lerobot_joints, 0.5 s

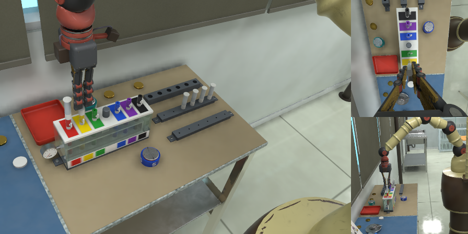R joints -28 29 25 76 0 50 -71, 617 308 213, 0 -1 -100, -99 -16 0, 13. Torso joints 262. Camera 0 447 782, 59 -41 -69, -43 -89 16
{"j1.pos": -27.8, "j2.pos": 28.6, "j3.pos": 24.9, "j4.pos": 76.1, "j5.pos": -0.5, "j6.pos": 50.3, "j7.pos": -71.3, "grip.pos": 10, "t1.pos": 261.6}

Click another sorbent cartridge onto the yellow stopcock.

{"j1.pos": -27.8, "j2.pos": 29.0, "j3.pos": 24.9, "j4.pos": 75.9, "j5.pos": -0.5, "j6.pos": 50.3, "j7.pos": -71.2, "grip.pos": 21, "t1.pos": 261.7}
